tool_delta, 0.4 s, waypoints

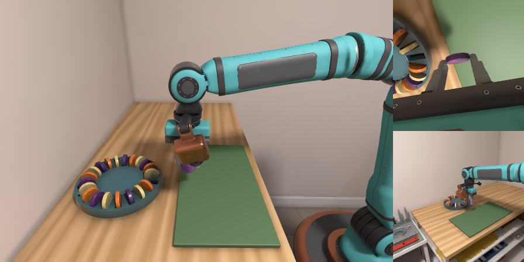R -19 353 505, 0 100 0, 100 0 -4, 42. Base. Camera 455, 1 45 89, 100 -1 0

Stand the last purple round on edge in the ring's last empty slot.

R494402507499553507496 B500500500
